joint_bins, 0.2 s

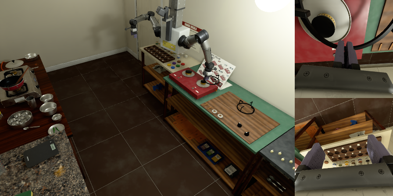R joints 69 124 -63 132 104 -88 28, 199 -530 1138, 0 0 -100, -29 -96 0, 94. L joints -37 138 -70 128 -94 -22 -5, 101 582 960, 0 1 -100, 44 90 1, 5. Torso joints 374. Base. Camera 1761 1524 2165, -51 -59 -63, -75 66 -1

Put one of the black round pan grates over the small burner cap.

128 128 128 128 128 128 128 255 121 129 153 143 193 138 112 0 128 128 128 128
